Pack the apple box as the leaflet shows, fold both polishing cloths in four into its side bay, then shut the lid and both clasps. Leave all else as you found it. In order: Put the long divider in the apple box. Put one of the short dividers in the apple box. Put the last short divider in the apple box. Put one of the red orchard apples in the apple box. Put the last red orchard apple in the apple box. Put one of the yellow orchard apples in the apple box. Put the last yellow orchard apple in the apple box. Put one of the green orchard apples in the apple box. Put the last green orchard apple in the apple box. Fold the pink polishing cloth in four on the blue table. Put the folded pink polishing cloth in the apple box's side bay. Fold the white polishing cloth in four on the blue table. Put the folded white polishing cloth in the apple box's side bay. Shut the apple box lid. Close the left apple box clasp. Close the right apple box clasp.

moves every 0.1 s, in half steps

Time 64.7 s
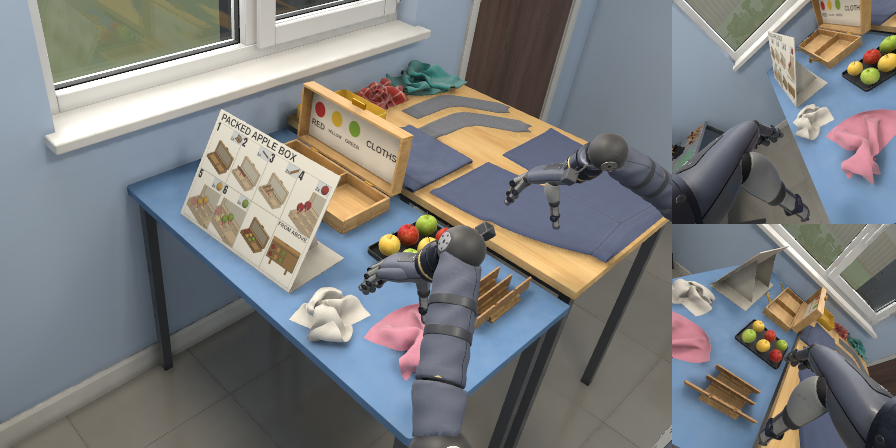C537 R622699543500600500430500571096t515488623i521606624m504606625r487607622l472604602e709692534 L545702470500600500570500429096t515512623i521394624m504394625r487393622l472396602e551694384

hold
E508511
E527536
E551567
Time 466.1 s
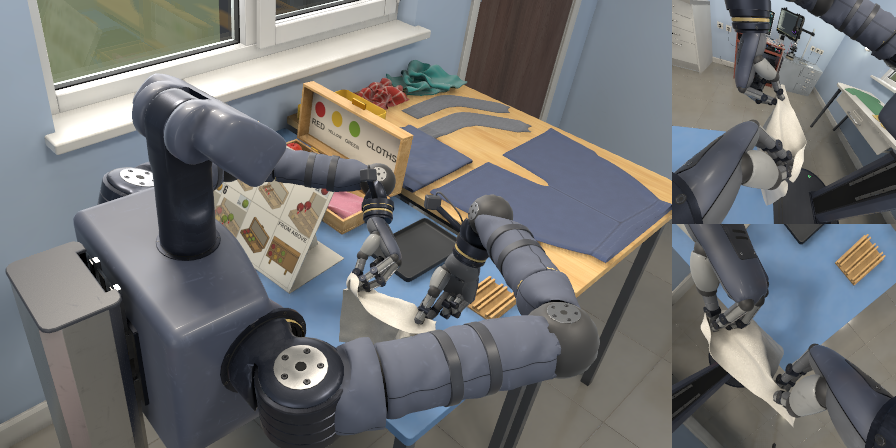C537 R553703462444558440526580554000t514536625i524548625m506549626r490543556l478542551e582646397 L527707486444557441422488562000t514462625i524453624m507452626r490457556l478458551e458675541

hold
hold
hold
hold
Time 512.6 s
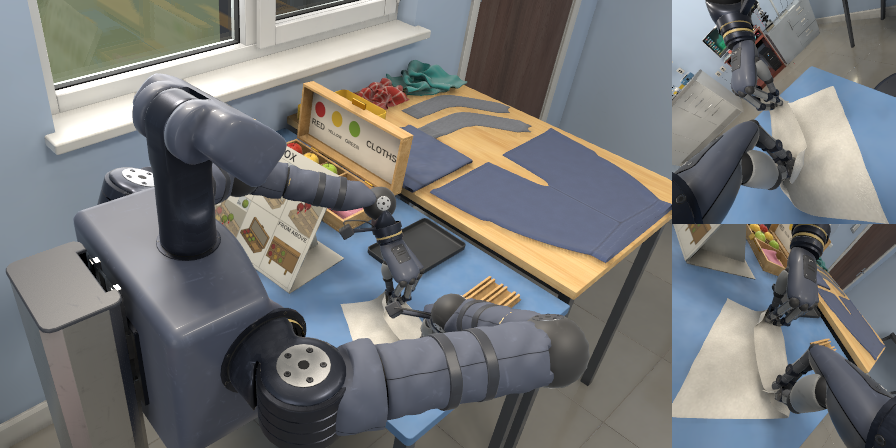C537 R565748487500600500513500599000t513539625i524547625m506550625r490543556l478541551e582653399 L550749520500600500443500582000t514462625i524453624m507452625r490457556l478458551e464681536

R471508494 L479506500500508500500
R471508494500498500500 L480506499500508500500
R471508494 L479506498500508500500
R471508494500498500500 L477506499500506500500
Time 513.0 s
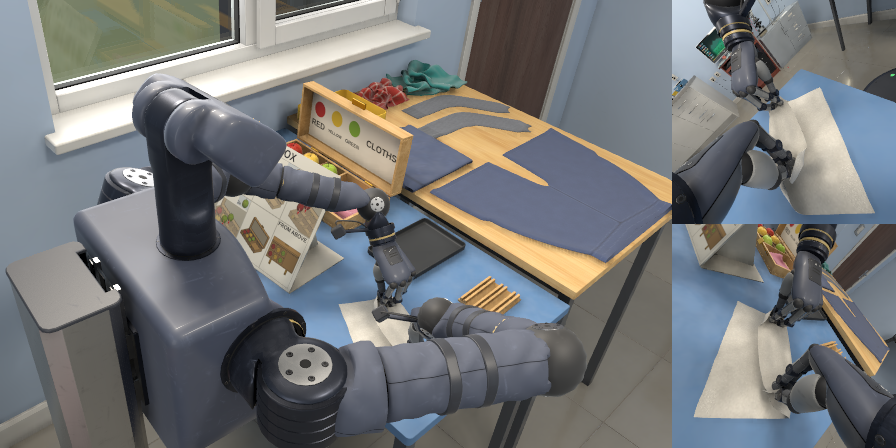C537 R560749486500600500512500599000t513539625i524547625m506550625r490543556l478541551e582657399 L546750520500600500447500585000t514462625i524453624m507452625r490457556l478458551e461682537

R469508496 L480506499500506500500e490494507
R470506497 L480506499500508500500e491494505
R470508497500498500500 L480504499500508500500
R472508496 L479506498499506501500
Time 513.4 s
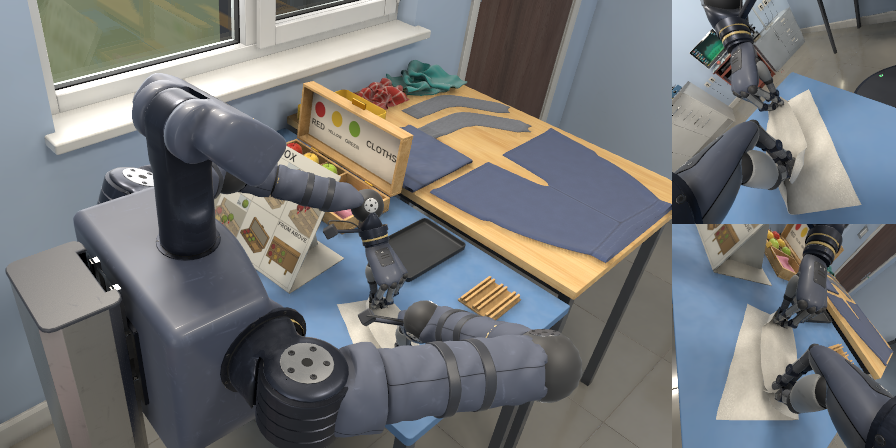C537 R553751485500600500510500599000t513539625i524547625m506550625r490543556l478541551e582660399 L542751520500600500452500588000t514462625i524454624m507452625r490457556l478458551e458681538

R469508496500498500500 L480506499500506500500
R472506496 L482506501500506500500
R485504498 L487502501500504500500
R494502500 L496500498
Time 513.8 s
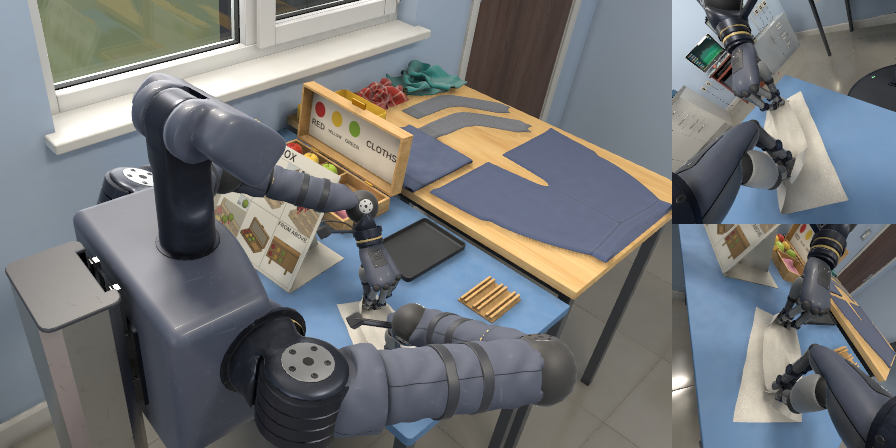C537 R548752484500600500510500600000t513539625i524547625m506550625r490543556l478541551e581663400 L538752520500600499455501589000t514462625i524454624m507452625r490457556l478458551e456682539

hold
hold
L500500500
hold
R499500499500498500500
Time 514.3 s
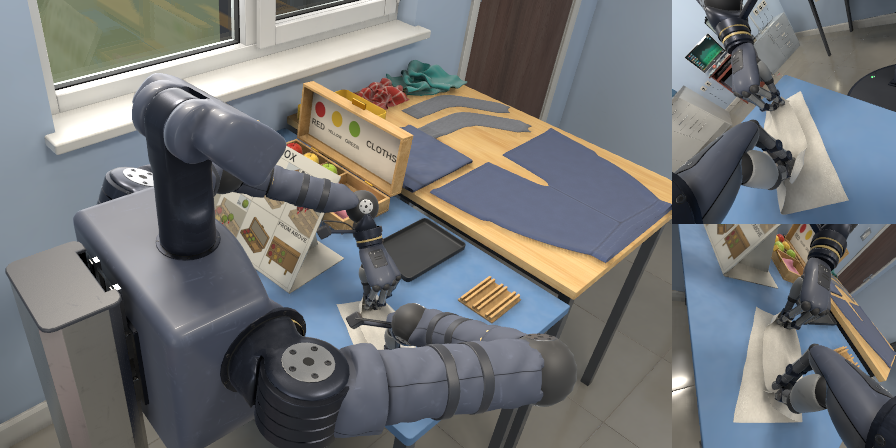C537 R548752484500600500510500600000t513539625i524547625m506550625r490543556l478541551e581663400 L538752520500600500455500589000t514462625i524454624m507452625r490457556l478458551e456682539

R494504497500494500500 L496504498501498501500
R490508495500488500500 L490508495503494503500
R489510497500486500500 L486510497504492502500
R489508497501486501500 L487510498504494502500
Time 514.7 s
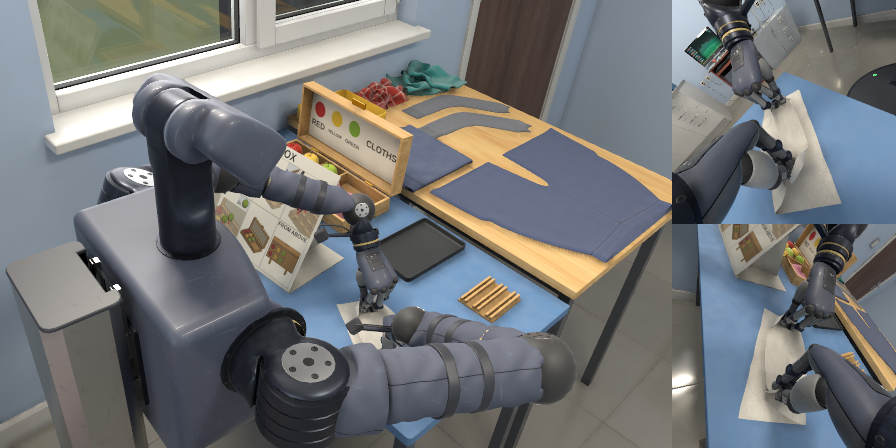C537 R546754484500600500501500600000t513539625i524547625m506550625r490543556l478541551e581663400 L536754519499600502451498587000t514462625i524453624m507452625r490457556l478458551e454682540

R487508495501484501500e500506497 L487510498503494500500
R489510497501484499500e499512499 L487508495501492501500
R489510497501486499500e499512499 L487508495503492503500
R489508497501486501500e500506497 L489510497504492502500
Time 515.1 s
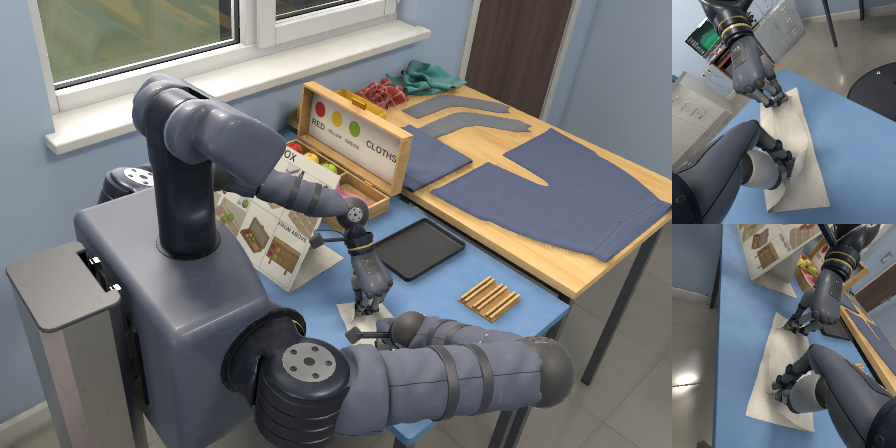C537 R544756483500600501491499600000t513539625i524547625m506550625r490543556l478541551e581665400 L534756519497600503447496585000t514462625i524453624m507452625r490457556l478458551e451682541

R487510495501486501500e499506501 L489510497504492502500
R489510497500486500500e499506501 L489508497501494501500
R493506498500490500500e499506501 L493504498501496501500
hold
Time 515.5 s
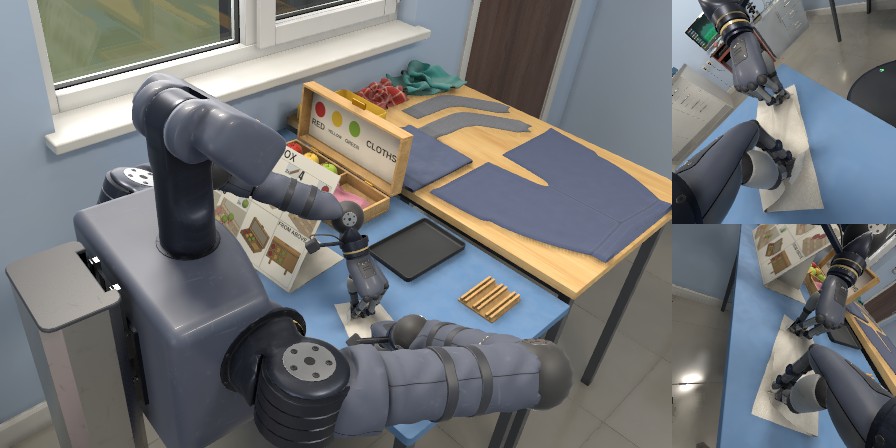C537 R542758483499600501481499598000t513539625i524547625m506550625r490543556l478541551e581666400 L532757518496600505443493582000t514461625i524453624m507452625r490457556l478458551e449681541

L500500500
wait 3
L500502500
R500502500 L500504500
R500504500 L500504500
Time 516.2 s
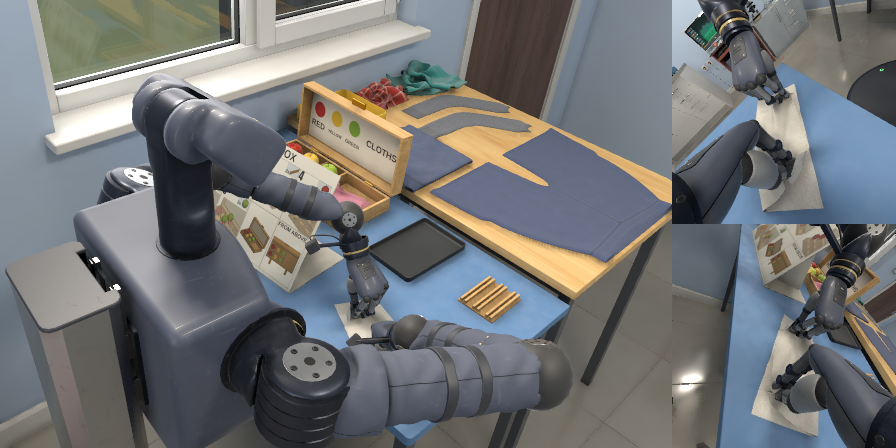C537 R542758483499600501482499598000t513539625i524547625m506550625r490543556l478541551e581666400 L532758518496600505443493582000t514461625i524453624m507452625r490457556l478458551e449682541

R499504499 L500504500
L500504500
R500502500 L499504499
hold
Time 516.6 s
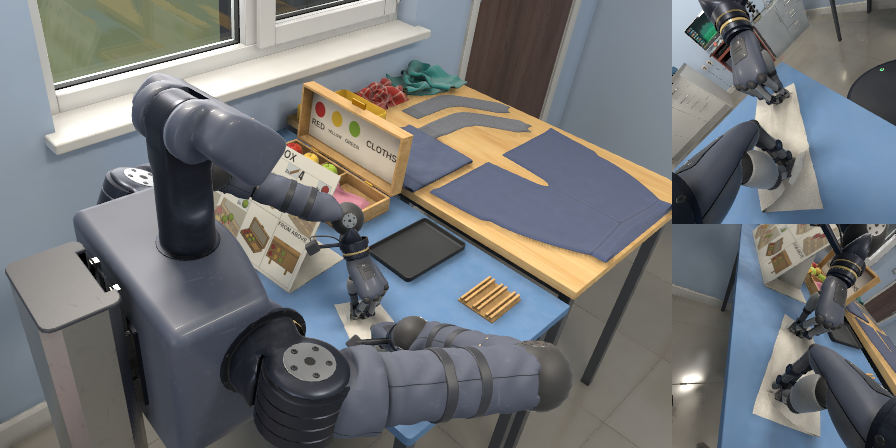C537 R542758482499600501482499598000t513539625i524547625m506550625r490543556l478541551e581667400 L532759518496600505443493582000t514462625i524454624m507452625r490457556l478458551e449682541

R500502500 L499504501
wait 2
Rt507537481i494485492m499484490
R500500497t505524489i498495497m500494495r500499502l500499501 L497502503500498500500t504474488i497507496m499508494r500501502l500501501
R500500494t503499498i501515503m501512500r500499504l501499505 L496502504501494501500t502497497i501490501m500490499r500502505l500501503
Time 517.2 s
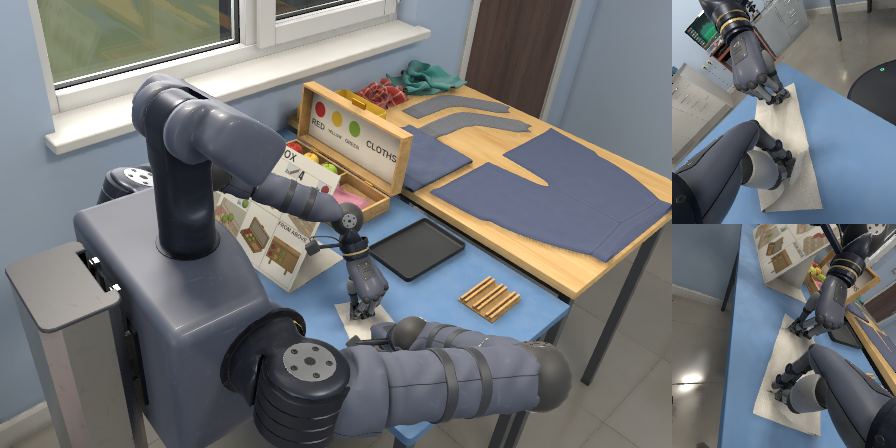C537 R542759482499600501482499598000t513539625i524547625m506550625r490543556l478541551e581667400 L532759518496600505443493582000t515461625i524453625m508452625r490457556l478459551e449682541

R502500493t502480499i501525501m500520500r500497507l501497506 L494504505501492501500t500515499i500480501m500480500r500504507l501502507
R503500492t502475500i500523500m500524501r500498507l500499506 L494502505503494500500t499518500i500479500m499479500r500502507l501501504
R502500490i499517499r500499505 L496500504503494500500t499517501i499483500m498484501
R500500492t500492500m500507500l500500503 L496500504501494501500t500507500i499488500m499494500r500500502l500500502
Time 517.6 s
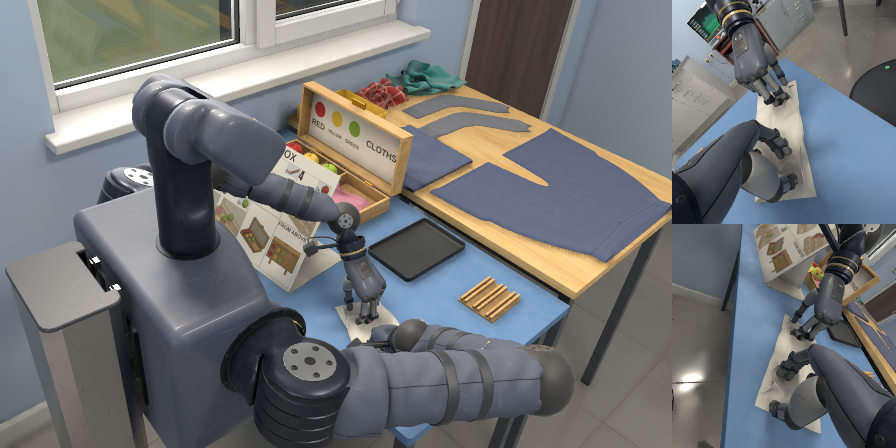C537 R542759480500600501482499598041t515519624i524573626m506575625r490540564l478539558e581667398 L531759520495600507439492578031t515476624i524432625m507430625r490460564l479460557e447681541

R500500492m500501500r500500502 L496500504501492501500i499492500r500500502
R502500493 L494502505501492501500
R502500493 L494502505501494501500l500500501
R502500493501500499500 L494504505501494501500t500499500i500499500
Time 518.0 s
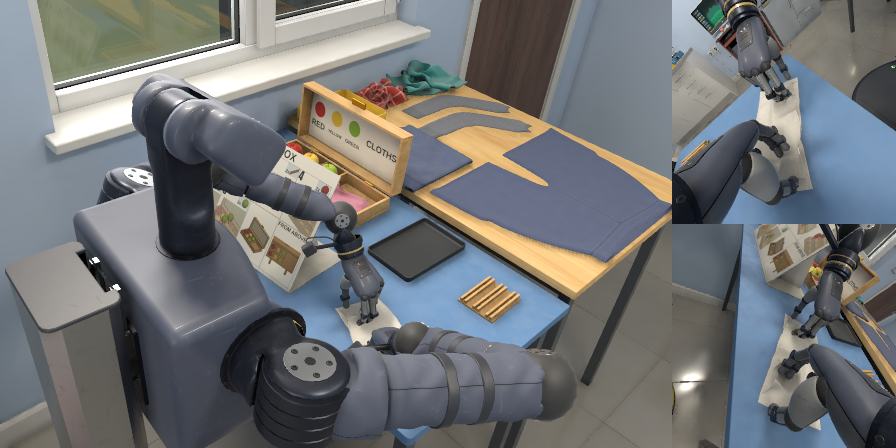C537 R542759479499600501481499598045t515517624i524577626m506576625r490540566l479539560e582667396 L529759521494600507435491575038t515478624i523424625m507428625r490460566l478460559e446681542

R502502490 L496504504501494501500i501501500
R502504490 L494504505503492503500i501502500
R502504493 L494504505503492503500i501503501
R500504494 L493504507501494501500i500503501
